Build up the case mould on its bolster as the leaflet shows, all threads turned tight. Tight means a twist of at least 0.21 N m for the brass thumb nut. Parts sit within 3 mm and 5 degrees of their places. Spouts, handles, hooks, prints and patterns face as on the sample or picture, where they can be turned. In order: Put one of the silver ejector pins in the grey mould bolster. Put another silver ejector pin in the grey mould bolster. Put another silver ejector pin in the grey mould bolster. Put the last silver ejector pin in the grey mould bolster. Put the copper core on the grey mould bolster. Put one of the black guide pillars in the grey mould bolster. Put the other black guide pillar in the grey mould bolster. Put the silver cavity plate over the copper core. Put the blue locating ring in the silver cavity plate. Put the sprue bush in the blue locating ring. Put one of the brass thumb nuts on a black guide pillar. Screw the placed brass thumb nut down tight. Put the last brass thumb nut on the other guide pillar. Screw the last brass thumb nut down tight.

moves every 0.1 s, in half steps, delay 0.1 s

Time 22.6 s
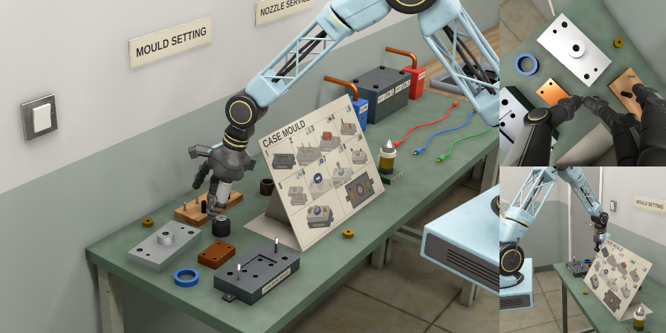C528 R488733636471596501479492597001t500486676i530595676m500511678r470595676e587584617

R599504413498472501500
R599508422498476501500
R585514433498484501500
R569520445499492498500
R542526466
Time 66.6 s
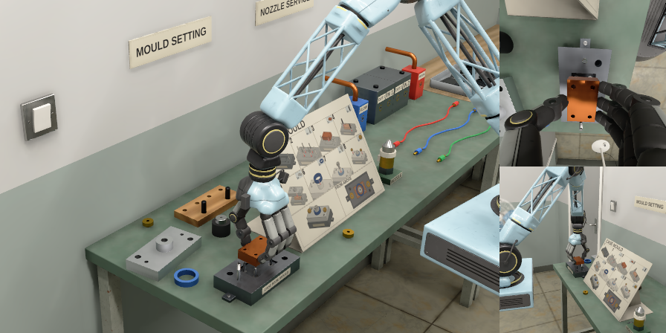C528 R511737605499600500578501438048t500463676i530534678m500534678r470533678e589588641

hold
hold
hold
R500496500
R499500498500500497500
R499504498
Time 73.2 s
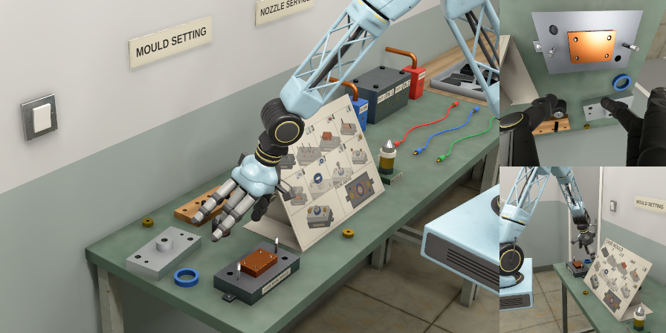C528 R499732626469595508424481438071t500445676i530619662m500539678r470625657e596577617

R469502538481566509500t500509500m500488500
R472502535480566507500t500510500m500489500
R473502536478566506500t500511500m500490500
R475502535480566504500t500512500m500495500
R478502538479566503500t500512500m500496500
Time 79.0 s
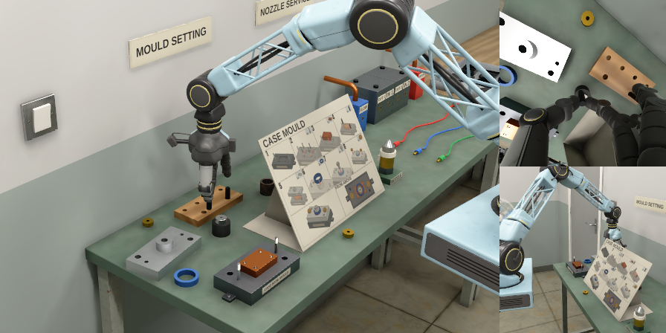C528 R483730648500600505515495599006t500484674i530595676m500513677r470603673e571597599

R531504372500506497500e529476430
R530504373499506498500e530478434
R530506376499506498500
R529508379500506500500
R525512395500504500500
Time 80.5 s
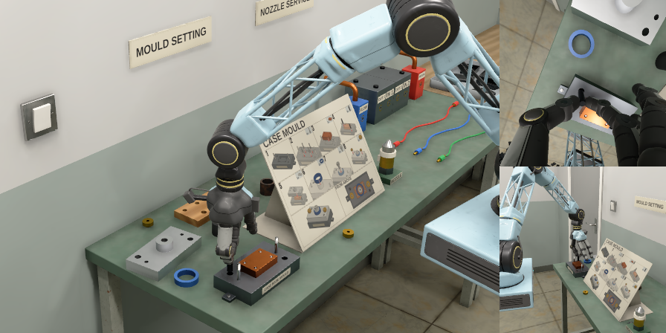C528 R495738598502600508523492597006t500484674i530595676m500513677r470603673e580593572

R500510500
R500510503
R500510500
hold
hold
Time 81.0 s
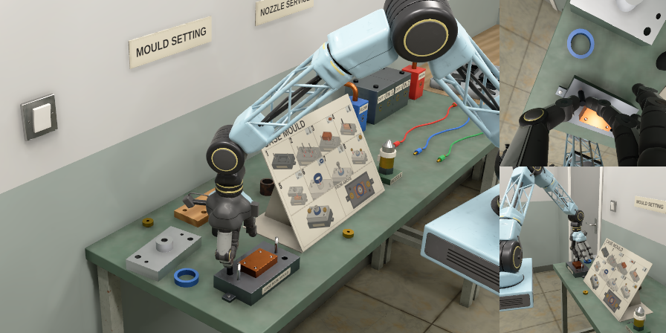C528 R495740598502600509523491597006t500484674i530595676m500513677r470603673e578595572

R500500500
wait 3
Rt500530484m500452467r500505497
R500502500t500513495m500477490r500502499
R500504500t500499500m500499500r500499500
Rm500500501r500498501
Rm500500499
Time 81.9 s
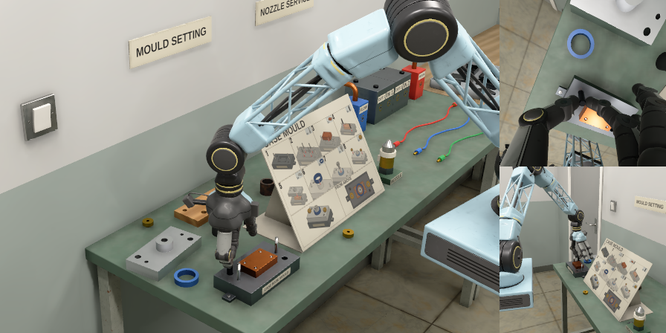C528 R495740598502600509523491597010t500482674i530595676m500515678r470602674e578595572

R501504502t500499500m500499499
Rt500497500i500504498m500501499r500503498
Rt500496500m500503499
Rt500496500m500504500
Ri500506497m500504500r500505497
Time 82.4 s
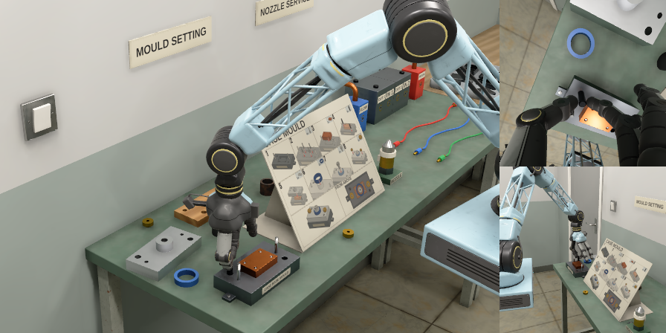C528 R495740598502600509523491597016t500478674i530598675m500518677r470605672e578595572

Rt500498501i500515492m500503501r500511492
Ri500519488m500502501r500513490
Ri500516489r500512491
R500498500i500512490m500501500r500509492
Ri500508493r500506495
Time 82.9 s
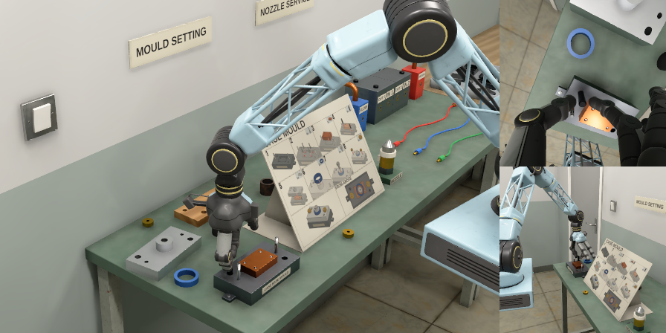C528 R495740598502600509523491597022t500476675i530619662m500521678r470622659e578595572

R500490500i500505496m500501500
R500478500i500503498r500505496
R500470500497500500500
R502470499494500502500r500502498
R501482502494500502500
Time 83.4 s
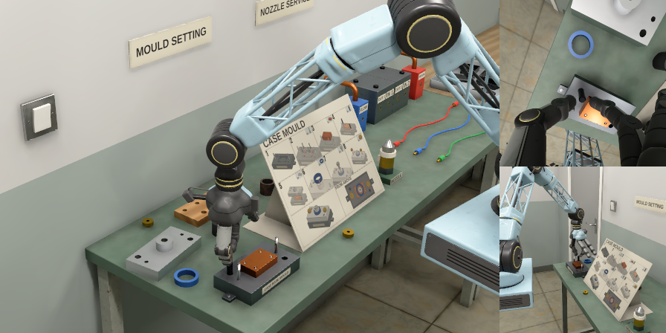C528 R495735597501600507523493597022t500476675i530625657m500522678r470625657e581592574

R503492500
hold
R499500498
hold
hold
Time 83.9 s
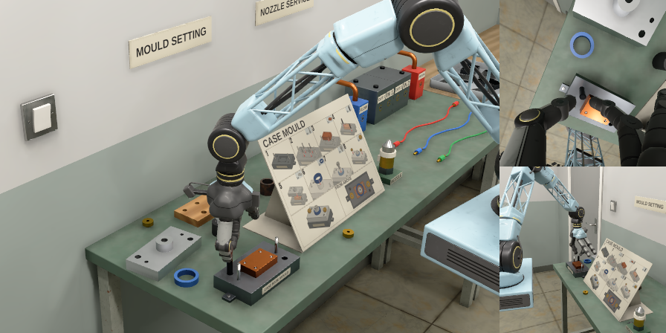C528 R495734597501600505523494597022t500476675i530625657m500522678r470624657e581591574

hold
R501500502
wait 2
R500500500m500499500
Rt500503501m500496500
Rm500495500
Rt500504500m500495500
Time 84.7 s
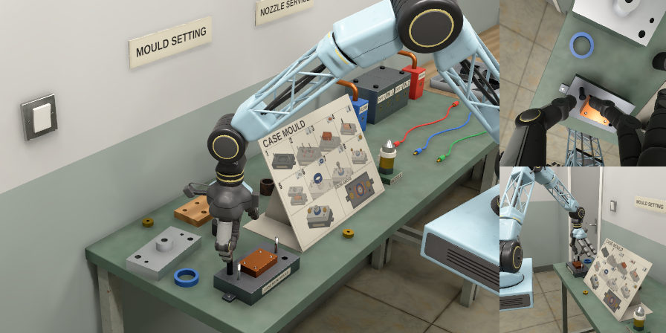C528 R495734598501600505523494597018t500478676i530625657m500519678r470624657e581591575

Rt500505500m500495500
Rt500505500m500495500
Rt500505500m500495500
Rt500505500m500495500
Rt500505500m500495500
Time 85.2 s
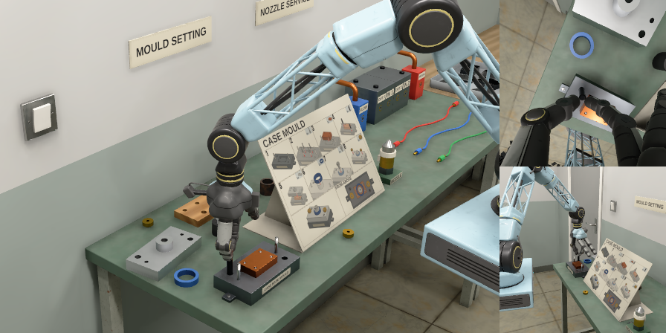C528 R495734598501600505523494597004t500484676i530625657m500512678r470624657e581591575

Rt500505500m500495500
Rt500505500
R500502500t500503499m500495498
Rt500511495i500496504m500483492r500494505
Rt500505498i500492506m500492497r500493506
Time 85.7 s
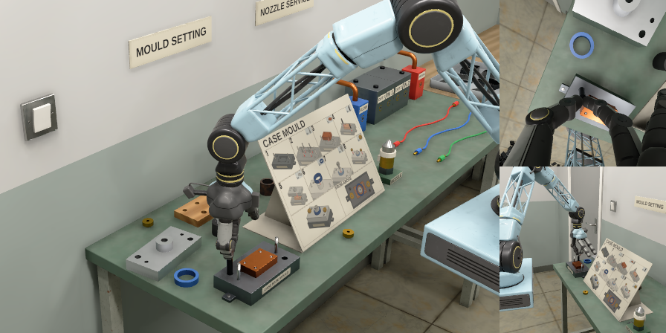C528 R495735597501600505523494597000t500489676i530624658m500508678r470623658e581591574

Rt500503499i500491507m500495498r500492506
R503500500t500502499m500496498r500492506
Ri500501499r500493505
R500502500t500502499r500494504
Ri500506496
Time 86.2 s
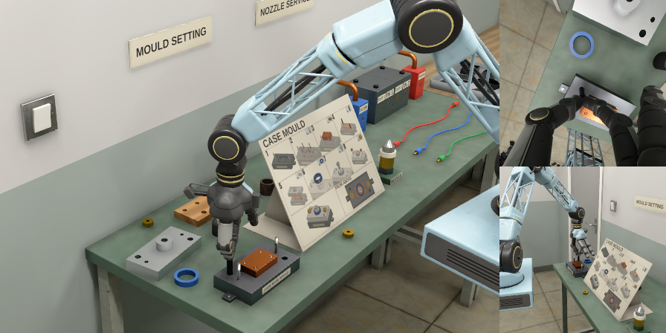C528 R495735597501600505523494597000t500488676i530610669m500508678r470612667e581591574

R500506500r500498501
R503510500
R503514500t500502499i500504497r500501500
R500518500t500504498m500492497r500502499
R500522500t500505498i500504497m500491497r500503498
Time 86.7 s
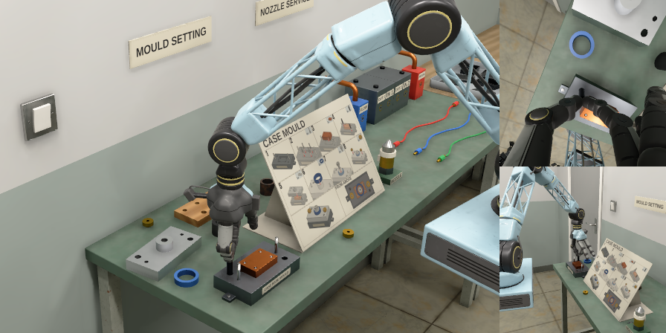C528 R495737598501600505523494597000t500488676i530616665m500508677r470611668e580592574

R502528499t500506497i500503497m500490496r500503497
R502532499t500505498i500503498m500493498r500504497
R502536499m500492498r500504497
R503536500i500505496r500504498
R504538499
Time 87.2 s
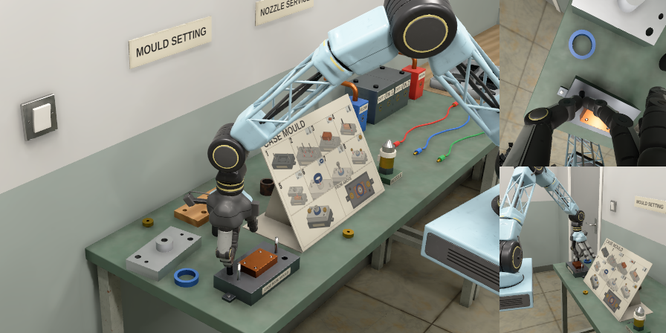C528 R495741598501600506523494597000t500488675i530617663m500508677r470617664e578594574

R504538499
R502538499r500503498
R502538499
hold
hold
R500496506t500504500m500492499r500503497
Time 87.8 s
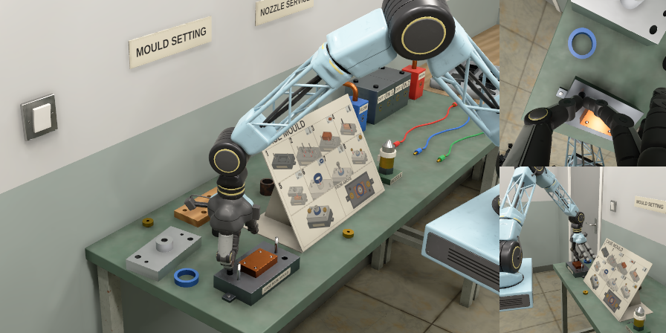C528 R495742598500600505523495597000t500489674i530621661m500508676r470619662e577595574

R492458518t500498500i500502498m500499500r500504496
R474440552t500491501i500503497m500510501r500505496
R457442585t500488500i500504496m500514500r500503497
R449466606r500503497
R446480611501502502500r500505496
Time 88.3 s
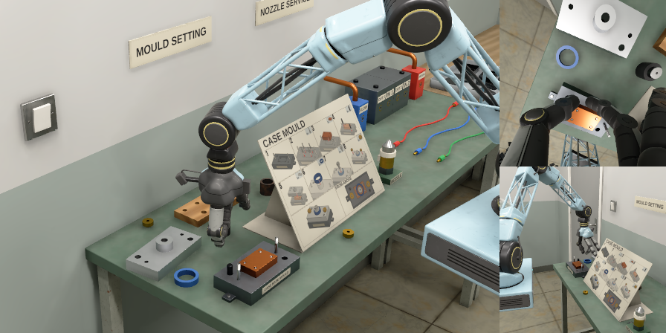C528 R487731614501600505523494597017t500479676i530620661m500519678r470618663e576594583

R450482613503512516500i500503497r500507494
R455484616506526532500
R464488619505536536500m500501500r500505496
R473494622499542530500i500503497
R489500624494544508500i500503497e473524542
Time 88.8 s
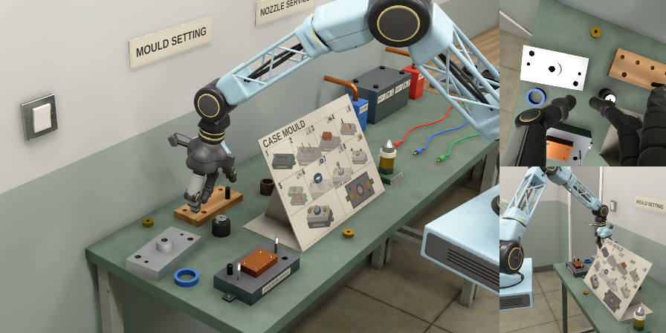C528 R475727645482598510547500588022t500476676i530619662m500522678r470624658e573595596

R509504625490544485500i500503497
R526510621488538471500i500503497
R542516618489532467500
R555518611494518478500
R560522599
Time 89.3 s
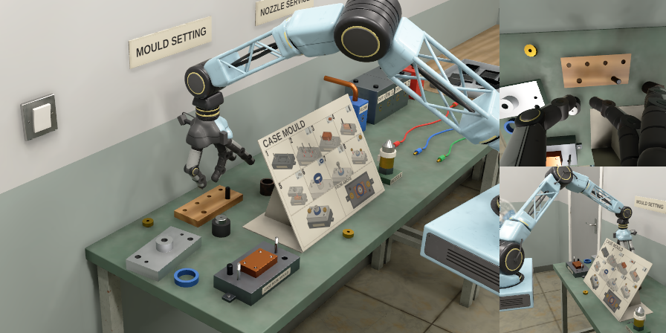C528 R483731678505600504572494570023t500476676i530616665m500522678r470625657e561608611

R555526585i500506495
R541534565
R522536537
R510528515i500505496
R504514505i500505496
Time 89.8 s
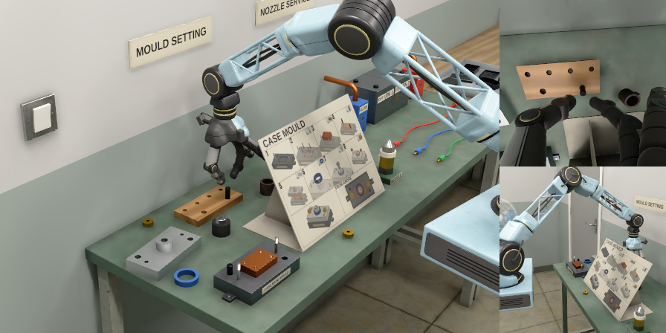C528 R492738692505600503571494570023t500476676i530619662m500522678r470625657e561610621

Ri500505496
Ri500504496
hold
hold
hold
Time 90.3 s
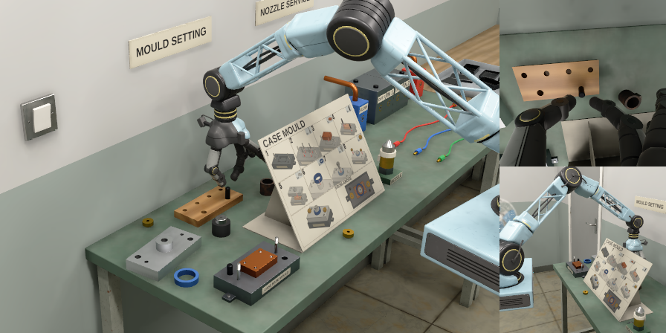C528 R492739692505600504571494570023t500476676i530624657m500522678r470625657e561611621

R501510502
R501520502500502503500
R500526500
R500524500500500500500
R500522500
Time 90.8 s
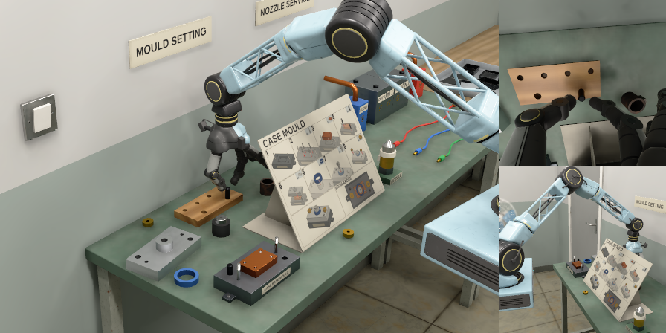C528 R493744692504600504572494569023t500476676i530624657m500522678r470625657e559613621

R500518500
R500508500
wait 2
Rt500503500m500497500
Rt500504500m500496500
Rt500504500m500496500
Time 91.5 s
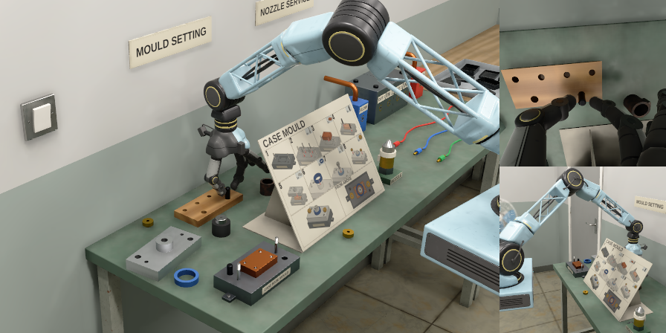C528 R492746693504600504572494569020t500477676i530624657m500521678r470625657e559614622

Rt500504500m500496500
Rt500504500m500496500
Rt500504500m500496500
Rt500501500m500495500
Rt500513494i500497503m500479490r500496503
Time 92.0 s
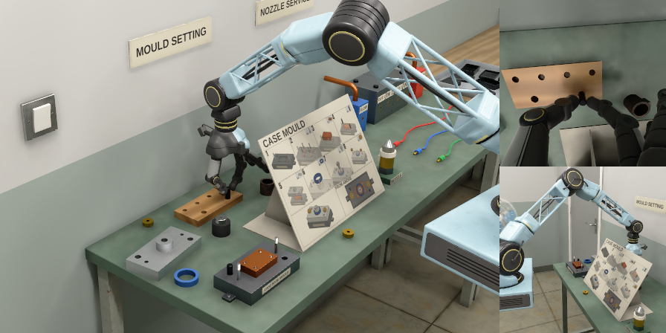C528 R492746693504600504572494569011t500482676i530624657m500516678r470625657e559614622

Rt500527486i500493506m500459475r500493506
Rt500538476i500493506m500447459r500493506
Rt500537477i500492506m500448460r500492506
Ri500492506r500492506
Rt500536479i500492506m500447460r500492506
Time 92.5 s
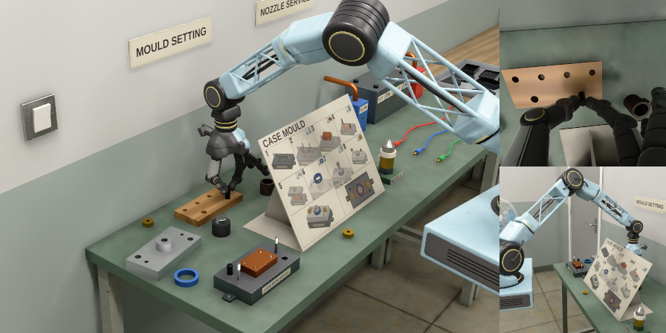C528 R492746693504600504572494569006t500485674i530616664m500514677r470616664e559614622

Ri500492505r500492505
Ri500492505r500492505
R500492500i500492505r500492505
R500478500i500492505r500492505
R502464499
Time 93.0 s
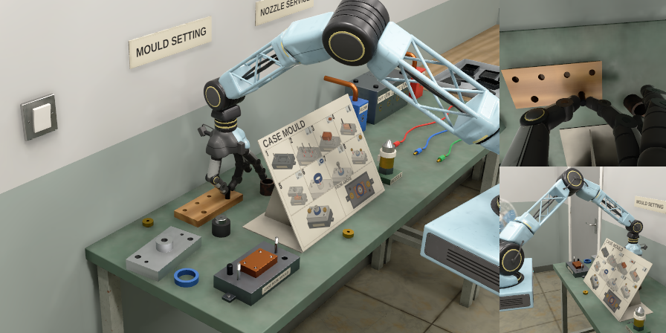C528 R492745693504600504572494569006t500485674i530604672m500514677r470604672e559613622

R502456499
R494446487
R480428467
R466424440
R451440413500502500500e502486442
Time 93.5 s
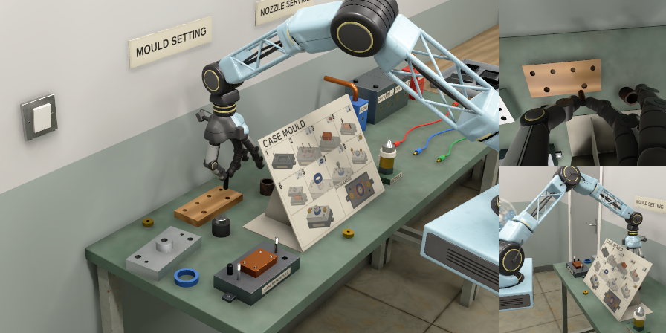C528 R489730688504600504572494569006t500485674i530599675m500514677r470599675e564606616

R440462395
R438474387500502500500
R448482386
R457486381500502500500
R469490376
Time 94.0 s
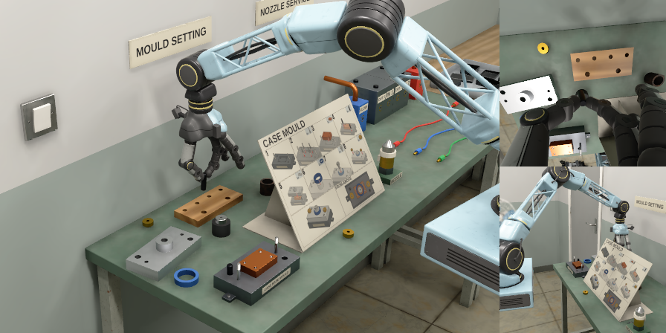C528 R475721659504600504573494568006t500485674i530599675m500514677r470599675e563605599

R482492373499502498500
R496494374
R509498373498502501500
R532502382
R562506398500504500500e553460436
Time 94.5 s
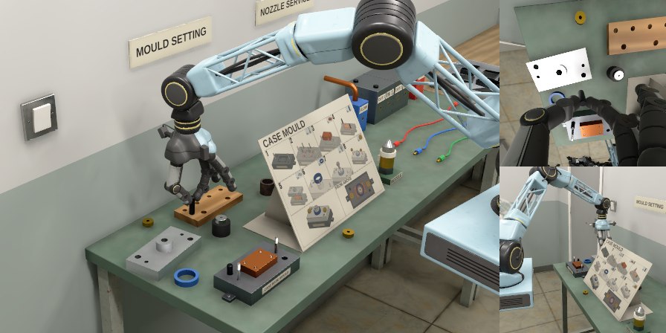C528 R473720624504600504575494566006t500485674i530599675m500514677r470599675e569601581

R592508425e564450449
R614512457e573442471
R624514487499502498500
R627516506
R622520513
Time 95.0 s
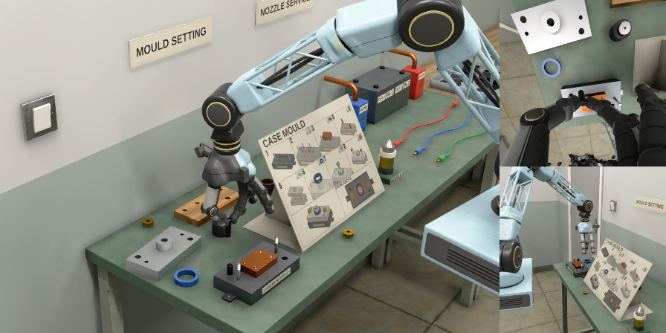C528 R501723611504600504576495565006t500485674i530599675m500514677r470599675e588585574

R618524516
R598534512
R572546509
R541550507
R518540503
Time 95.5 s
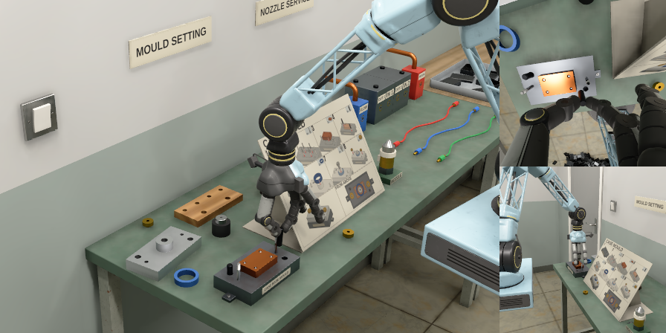C528 R527733614504600504576495565006t500485674i530599675m500514677r470599675e596580577

R506524500
hold
hold
R500500500
R500500500
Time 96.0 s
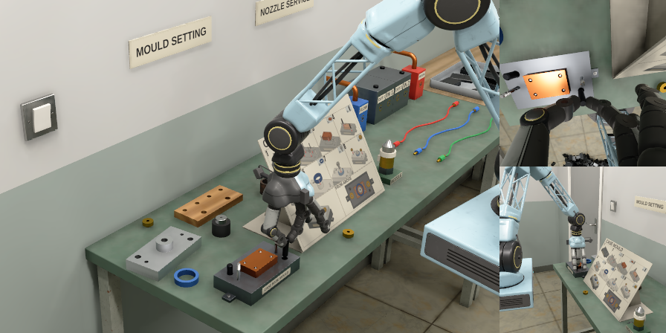C528 R528737614505600504576494565006t500485674i530599675m500514677r470599675e594581577

R498502501502500499500
R496504501505500493500
R496508498506500492500
R496510498
R500510500
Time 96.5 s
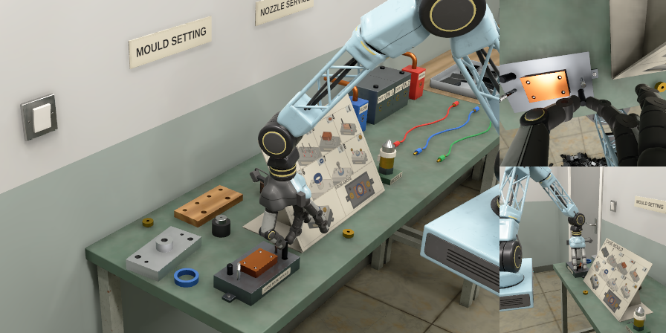C528 R527739614509599507576489564006t500485674i530599675m500514677r470599675e591584574

R501510502
R500508500
hold
Rt500535480m500446459
hold
hold
R500500500
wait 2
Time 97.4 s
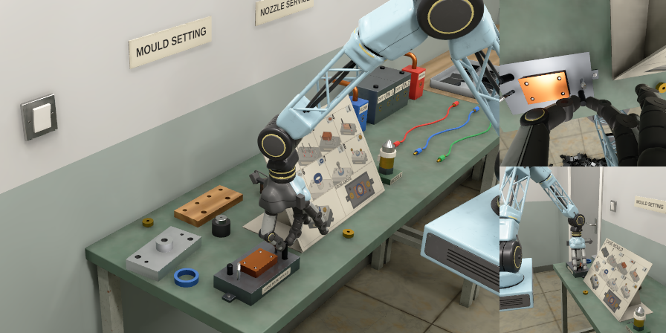C528 R527740614508599507576489564008t500484674i530599675m500515677r470599675e590584574

hold
R500500500
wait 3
Rt500525487m500459474
R500504500t500508497m500486495
R500506500t500499500m500499500
Rm500499500
Rt500499500m500500499
Rt500499500
Rt500497500m500502499
Rt500496500m500503500
Rt500496500
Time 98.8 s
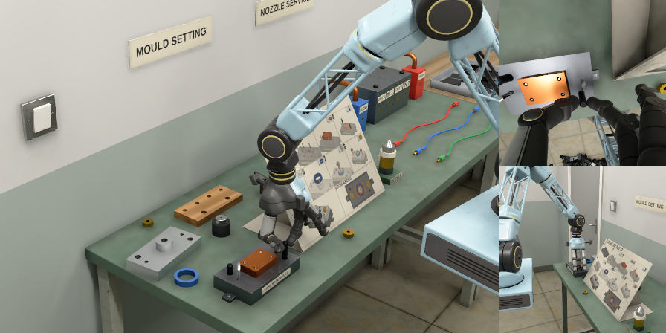C528 R527740614508599507576489564015t500480674i530599675m500518677r470599675e590585574

Rt500498500i500506497m500503500r500506497
Rt500498501i500514491r500514491
Rt500498501i500514491m500502500r500518488
Ri500513491m500501501r500516488
R500498500i500513490r500512490
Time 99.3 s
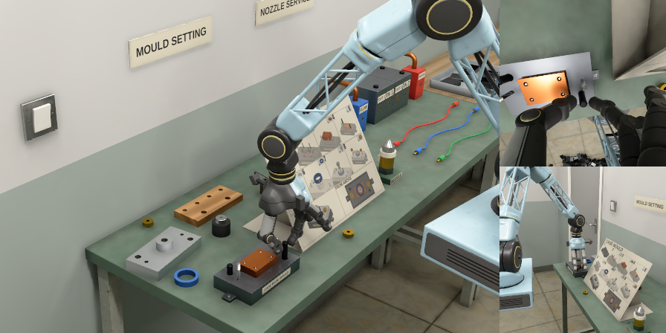C528 R527740614508599507576489564021t500477675i530614666m500521678r470616664e590585574

R500494500t500499501i500510492r500508494
R500484500r500505496
R501474502i500503497
R503470500495500504500
R503474500494500508500i500501499
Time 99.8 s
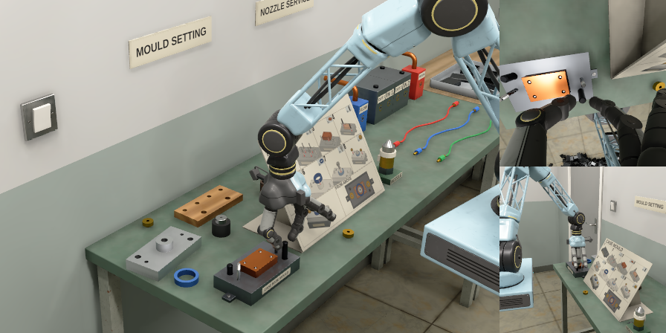C528 R527736614507600506576491565022t500476676i530622659m500522678r470625657e593582575

R501484502495500507500i500504496
R500496500
Ri500504496
hold
Rt500503500i500502498m500497500
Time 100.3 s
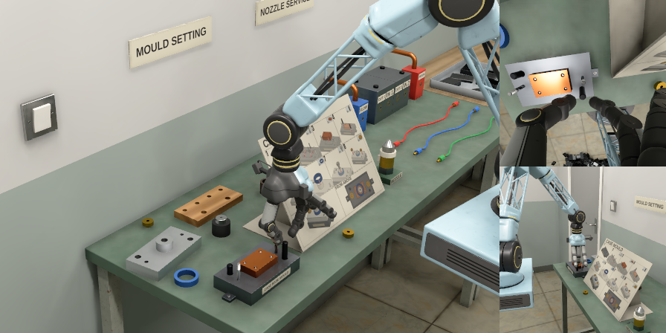C528 R527734614504600504576494565022t500476676i530622659m500522678r470624657e596580578

Rt500506500m500495500
Rm500495500
Rt500506500i500503497m500494500
R500500500t500506500m500494500
Rt500506500m500494500
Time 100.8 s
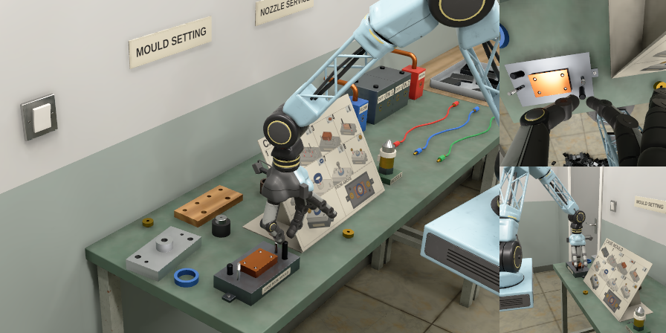C528 R527734614504600504576494565008t500483676i530621661m500514678r470624657e596580578

Rt500506500m500494500
Rt500506500m500494500
Rt500506498m500492497r500499501
Rt500518491i500501499m500473485r500496503
R501502502t500522488i500494504m500467480r500493506
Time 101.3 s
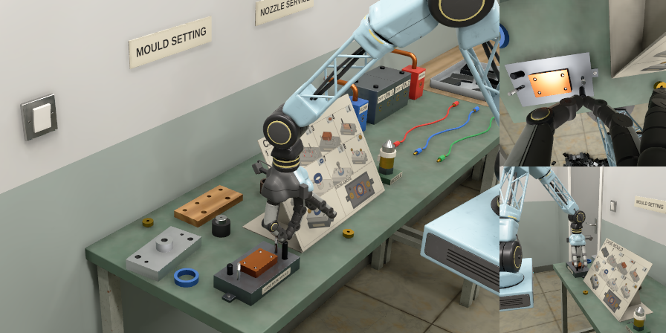C528 R527734614504600504576494565000t500490676i530620661m500508678r470623658e595580577

Rt500516493i500488509m500476488r500493506
Rt500509496i500488509m500485493r500492506
R500500500t500502499i500490507m500495498r500492506
R500502500t500500499i500500499m500497499r500492506
Ri500506496m500497499r500492505
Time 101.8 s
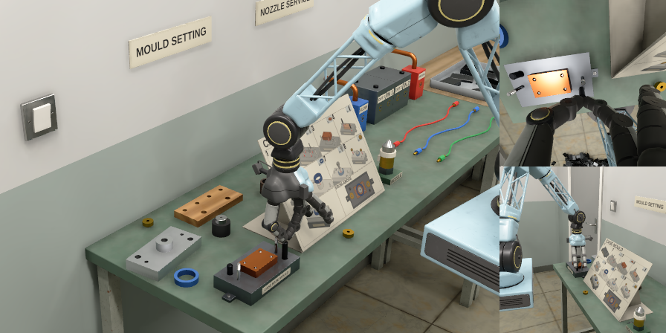C528 R527734614504600504576494565000t500489676i530603674m500508678r470612667e595580578

R501502502i500511493m500497499r500498501
R501506502i500511492r500502498
R500512500i500507494r500501499
R500514500i500506496r500500499
R500516500r500500499
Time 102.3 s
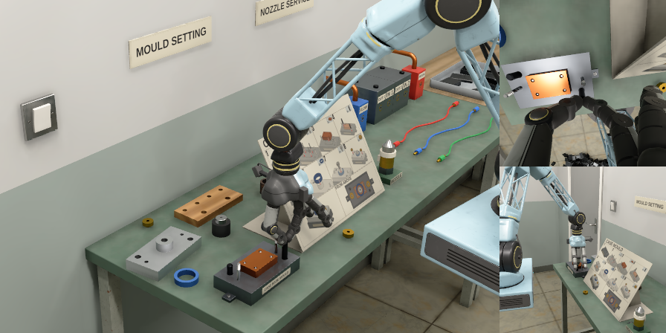C528 R527736614504600504576494565000t500488675i530610669m500508677r470608669e594581578

R500522500t500505498i500508494m500492497r500504497
R500526500m500493498r500506497
R502530499i500506495r500506497
R502534499r500504497
R502536499i500504496r500502498
